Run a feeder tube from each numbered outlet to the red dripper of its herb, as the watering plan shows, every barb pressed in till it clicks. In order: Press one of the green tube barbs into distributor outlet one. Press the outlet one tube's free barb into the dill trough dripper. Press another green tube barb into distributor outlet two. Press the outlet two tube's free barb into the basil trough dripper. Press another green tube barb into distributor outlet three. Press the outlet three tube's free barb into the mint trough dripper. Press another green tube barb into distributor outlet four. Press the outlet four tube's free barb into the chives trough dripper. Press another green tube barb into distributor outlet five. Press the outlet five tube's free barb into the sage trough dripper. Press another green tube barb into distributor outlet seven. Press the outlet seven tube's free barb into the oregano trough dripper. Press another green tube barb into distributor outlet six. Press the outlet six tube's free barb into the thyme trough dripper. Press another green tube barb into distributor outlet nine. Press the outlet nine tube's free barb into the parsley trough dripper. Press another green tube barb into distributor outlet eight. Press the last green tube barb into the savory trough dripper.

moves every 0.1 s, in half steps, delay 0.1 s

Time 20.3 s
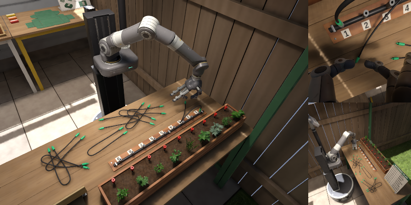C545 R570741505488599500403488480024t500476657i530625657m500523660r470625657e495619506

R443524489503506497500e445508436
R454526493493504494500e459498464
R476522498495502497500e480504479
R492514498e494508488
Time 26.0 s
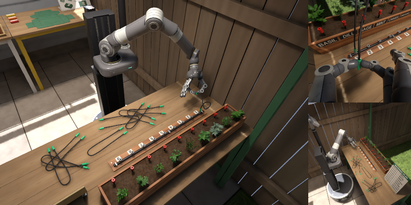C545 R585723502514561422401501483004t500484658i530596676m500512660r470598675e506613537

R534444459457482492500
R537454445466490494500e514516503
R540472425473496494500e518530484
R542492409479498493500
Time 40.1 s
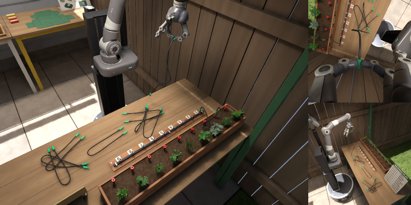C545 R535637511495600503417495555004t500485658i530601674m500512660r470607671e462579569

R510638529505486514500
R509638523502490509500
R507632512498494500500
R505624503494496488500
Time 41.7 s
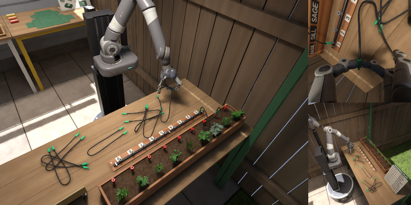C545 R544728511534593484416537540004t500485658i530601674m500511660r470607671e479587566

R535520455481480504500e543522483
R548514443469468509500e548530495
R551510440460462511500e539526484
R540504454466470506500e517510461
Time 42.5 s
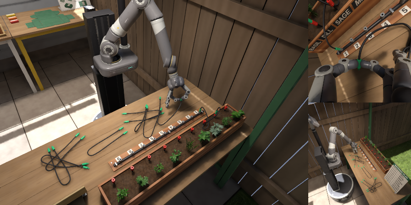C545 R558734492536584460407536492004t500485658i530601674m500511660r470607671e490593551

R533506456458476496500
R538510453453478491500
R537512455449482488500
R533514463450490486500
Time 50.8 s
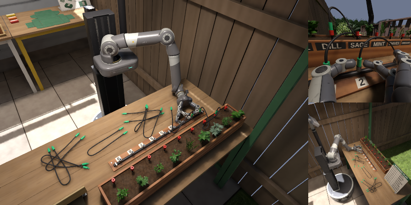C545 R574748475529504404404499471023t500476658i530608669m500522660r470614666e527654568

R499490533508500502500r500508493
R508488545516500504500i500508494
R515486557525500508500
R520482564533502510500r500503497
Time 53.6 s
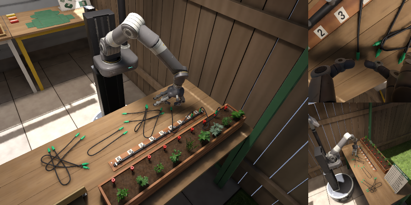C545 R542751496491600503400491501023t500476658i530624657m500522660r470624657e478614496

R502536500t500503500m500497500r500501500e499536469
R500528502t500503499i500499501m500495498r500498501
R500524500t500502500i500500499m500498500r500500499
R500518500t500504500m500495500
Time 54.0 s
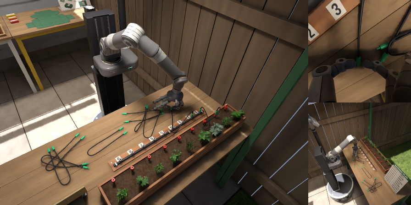C545 R542759496491600503400491501015t500479658i530624657m500517659r470623659e479620491

R500510500m500496501
R500504500t500504500m500496501r500505496
Rt500504500m500495500
Rt500504500m500495500
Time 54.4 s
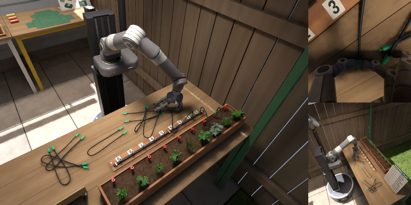C545 R542761496491600503400491501008t500482658i530620661m500513660r470621661e480621491

Rt500502498i500504496m500495497
Rt500503498i500503498m500494497r500500499
Ri500502498r500499501
R500492500i500501499r500498501
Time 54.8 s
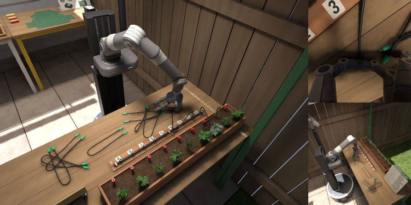C545 R542761496491600502400491501005t500483658i530621661m500512660r470621660e480621491

R500482500
R500472500i500497503
R498470500r500497502
R498480500
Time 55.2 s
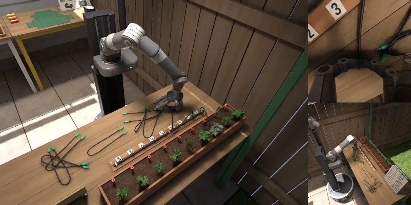C545 R542756497491600502400491501005t500483658i530620661m500511660r470620660e478617492

R500492500i500501499
hold
hold
R506488501i500499500
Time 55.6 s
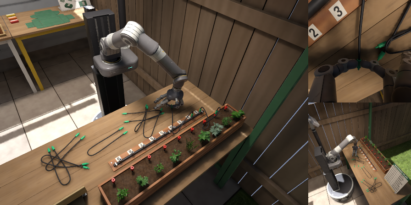C545 R542754496491600502400491501005t500483658i530619662m500511660r470617663e477617492

R515476506494498499500
R540460515479492495500i500497502
R563450527464484494500
R580448535455480491500e557464591
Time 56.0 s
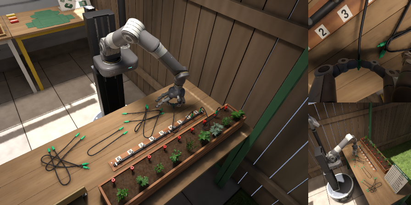C545 R549748498494599492400494497005t500483658i530617663m500511660r470617663e483610502

R588450537449478488500e560474596
R594448536450478486500
R600444538450478486500
R602444536448478486500
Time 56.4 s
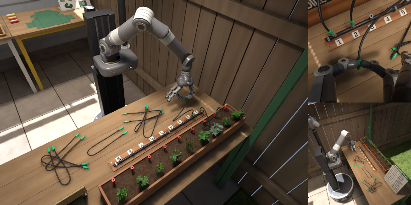C545 R569736505506590457402498482005t500483658i530617663m500512660r470617663e496607523

R603444534448480484500
R602444530449480482500
R601446524449480482500t500504498m500493496r500499501e549534571
R598446513449480480500i500499501e547542562
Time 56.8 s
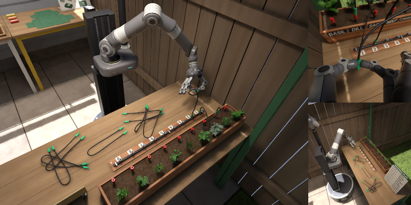C545 R592723511524567429405500468005t500483658i530617663m500512660r470617663e507612541

R590450502449482480500i500498501r500498502e543544555
R577456487461486483500
R563466466473492485500t500505497i500498502m500491495r500497502
R553480432478498489500
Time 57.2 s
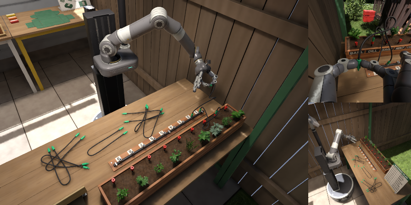C545 R611712510539538416409499458005t500483658i530614665m500511660r470615665e514620548

R548494410481500492500t500506497i500498502m500490494r500498502
R542508407479506491500
R539516413478512491500t500507497m500488494r500497502
R536526426479512491500t500507496i500498501m500487493r500501499
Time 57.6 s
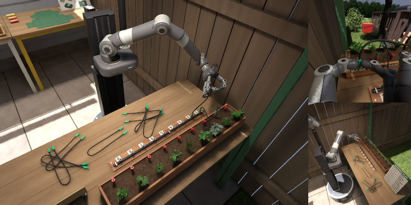C545 R621712492537523410408499461005t500483658i530613666m500511660r470614666e521635546

R530530435481510492500
R522532448483508494500t500508496i500497502m500486492r500499501
R517530461487508495500t500509495i500497502m500485491
R510522474492504498500
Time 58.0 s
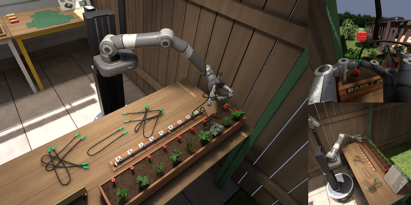C545 R627718479530509405405499470005t500484658i530611668m500511660r470613666e527655545

R506514481496502499500t500510495i500497502m500484490r500499500
hold
Rt500511494i500497502m500482489r500499500
Ri500497501m500481488r500496503
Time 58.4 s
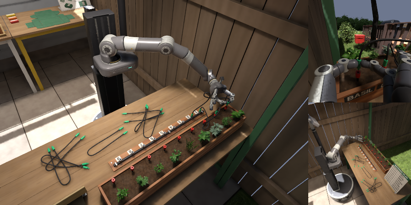C545 R629720475528506404404499472004t500484658i530607670m500511660r470611668e528660545

R498500500i500497501r500494504
Rt500512493i500498501m500480487
R500500498
R501506496496500499500t500513493i500498501m500479486r500498501
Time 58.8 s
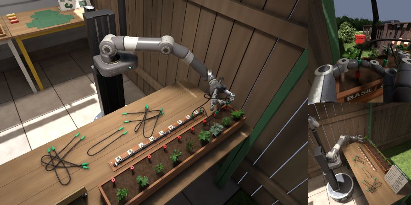C545 R629720475529506404404500471004t500484658i530604671m500511660r470605671e528660544

R501512496494500501500
R502514499t500513492i500497502m500477485r500497501
R502508500496500499500
R498508501t500514491i500497502m500476483r500496502
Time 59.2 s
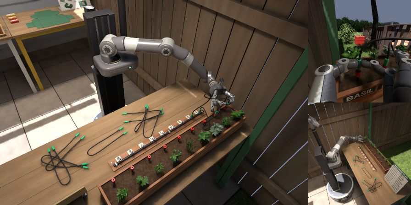C545 R629722475528504404404499472004t500484658i530602673m500511661r470603673e528664545

R498512501
R500514500498498500500t500515491i500497501m500475482r500496502
R500518502496498499500
R498522501496500499500t500516490i500497501m500473481r500497501
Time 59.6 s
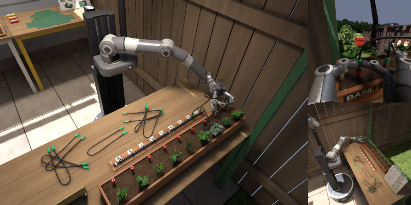C545 R629724475529501404404499471004t500484658i530599674m500511661r470599674e528667546

R498528500496500499500
R498532500i500498501m500473480r500498501
R498536500
hold
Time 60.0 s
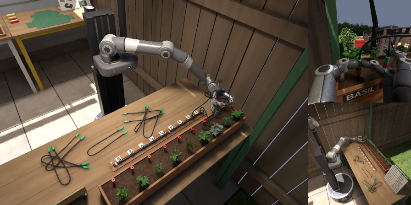C545 R629725475529498404404499471004t500484658i530596675m500512661r470596675e529671546

R498528500
hold
hold
R499518498i500499501m500473481r500499501
R499508498t500512492m500479486
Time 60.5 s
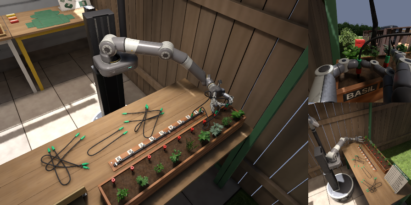C545 R629725475529498404404499471004t500484658i530596676m500511661r470596676e529670546

R499504498t500504498i500499500m500492496r500499500
Rt500499500i500500499m500501500r500500499
Rt500498500i500501499m500502500r500501499
Rt500496500m500504500
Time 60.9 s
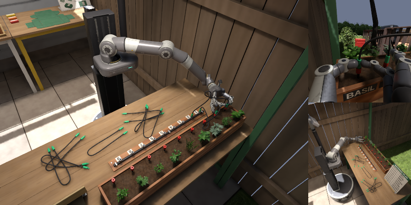C545 R629725476529498404404499471006t500483658i530595676m500513661r470595676e528669546

R498502500t500495500m500504500
R497500503t500490501i500513494m500511499r500513493
R497494514t500494500i500517491m500508499r500517491
R493488523i500520488r500521487
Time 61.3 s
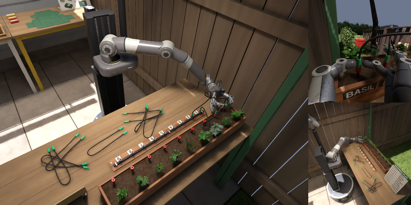C545 R628725477529499404404499471022t500476658i530606671m500521660r470605671e529668547

R490472526506500501500i500515489m500501500r500517488
R488456526511496505500i500512490r500512491
R484440531519494506500i500508493r500508494
R478438542525492508500t500501500
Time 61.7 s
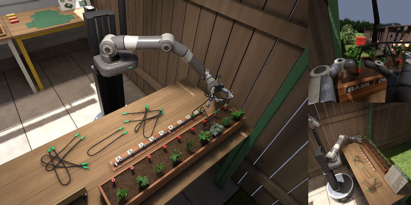C545 R626717483532507406405499468024t500475658i530622659m500522660r470623658e526650547

R469444561530490511500i500503498e456370486
R462456575534488514500
R456468590538488515500
R453482594540492515500
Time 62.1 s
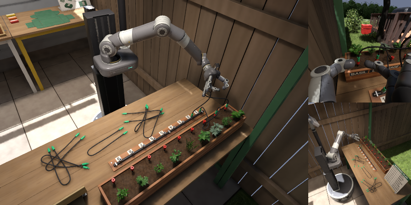C545 R618707500539533414409499458023t500476658i530625657m500522660r470624658e515623545

R451496569530496505500r500501499
R445508532520498492500
R430522500527498482500
R415528478540498477500
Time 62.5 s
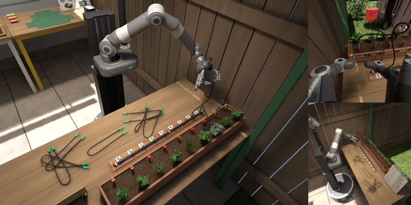C545 R605709509544548424411512456023t500476658i530625657m500522660r470623658e505608543

R413530469548494480500e416434439
R419530469550490487500e411442434
R421530467551490491500e410450438
R419530467550490495500e415458449
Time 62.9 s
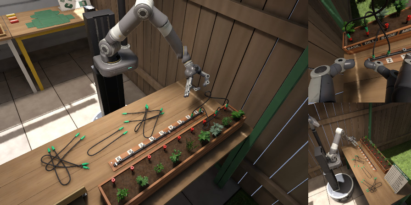C545 R587716503555565447417539461023t500476658i530625657m500522660r470623658e486595530

R419532469546492498500e426468464
R419532469541498501500e440476474
R415536468540502505500e448484469
R407540468540504511500e450490466
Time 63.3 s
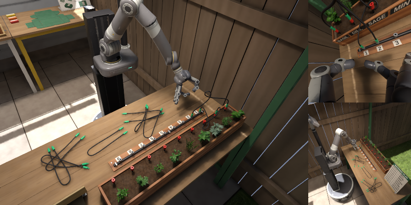C545 R569724497556578471417550474023t500476658i530625657m500522660r470623658e472590523

R406542470538506515500e464494477
R423534478531508517500
R440528484524506520500
R450524486522506520500
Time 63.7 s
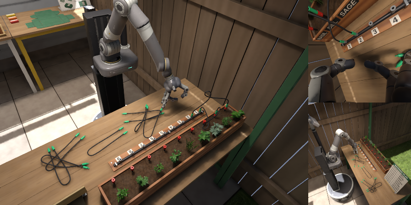C545 R551732493544589489411543490023t500476658i530625657m500522660r470623658e469589523

R445528487523510524500
R435534489525516533500
R430538494526524539500
R431540496519530543500
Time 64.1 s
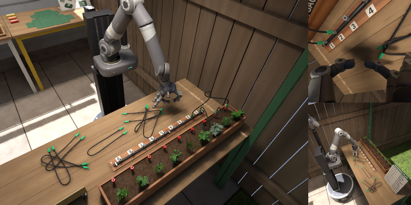C545 R536739492523597503403523509023t500476658i530625657m500522660r470623658e479591529

R436540500508532543500
R450540503503530540500
R464538504501524531500
R479532501500514518500
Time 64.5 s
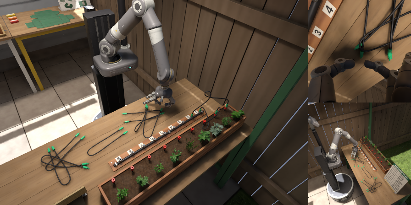C545 R524747492497600506405495531023t500476658i530625657m500522660r470623658e492598536

R492520500500504508500
R496508501499500504500
R500502500
hold
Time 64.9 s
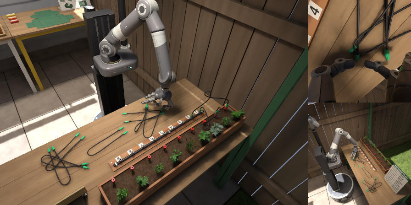C545 R523750493493600506406491533023t500476658i530625657m500522660r470623658e495601536

hold
R502522500498500501500m500499500e512512494
R504544501493500503500t500503499i500498501m500495498r500500499e526526494
R504542501t500503500i500500499m500497500r500501498e524526495
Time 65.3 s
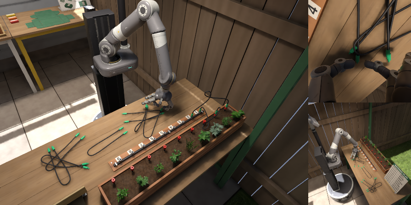C545 R523755493492600504406491533022t500476658i530624658m500521660r470623659e498604536

R501528502t500503499i500499500m500495498r500501499
R500516500t500502501i500502498m500498501r500504496
R500510498t500503501m500496501
Rt500504500m500497501
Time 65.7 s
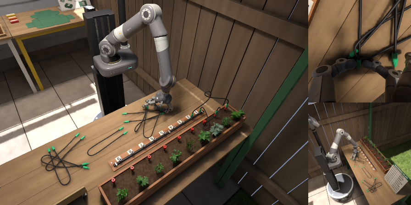C545 R523760493492600503406491533015t500479658i530624657m500517660r470620661e501607534

Rt500504500m500496501
Rt500504500m500495500
Rt500504500m500495500
Rt500504500m500495500
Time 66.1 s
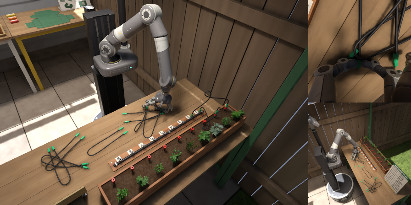C545 R523760493492600503406491533006t500483658i530625656m500512660r470620661e501607534

Rt500503498i500499501m500494497r500505496
R500492500t500504497i500497503m500493496r500503498
R500484500i500496503m500492495r500501499
R500474502t500505497i500495504m500491495r500499501
